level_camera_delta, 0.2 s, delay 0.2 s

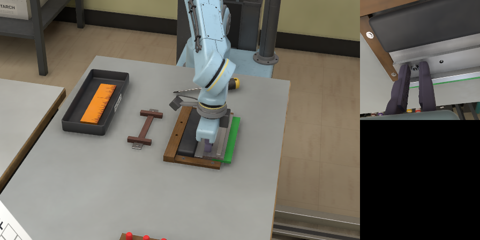R 94 871 1155, 0 100 0, 22 0 98, 14. Camera 903, 1 57 82, 100 -3 0

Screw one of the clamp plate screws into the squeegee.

R494500498500401500500
